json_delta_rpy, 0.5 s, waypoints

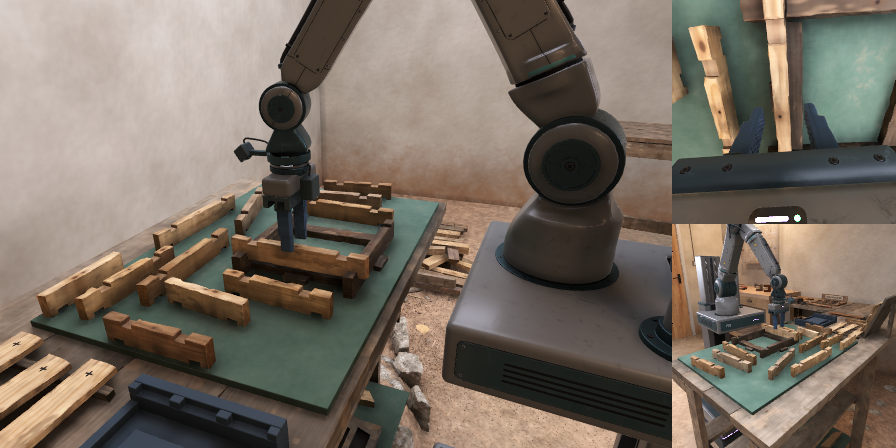R 465 66 89, -1 1 -100, 9 -100 -1, 44. Base. Camera 88 676 423, 40 -83 -40, -90 -43 -2

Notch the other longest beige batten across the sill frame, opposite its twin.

{"arm": {"position": {"x": 122.2, "y": -38.3, "z": 19.9}, "rotation": {"roll": 0.4, "pitch": -0.7, "yaw": 34.6}}, "base": {"forward": 0.1, "left": 0.0, "turn_left": 0.0}}
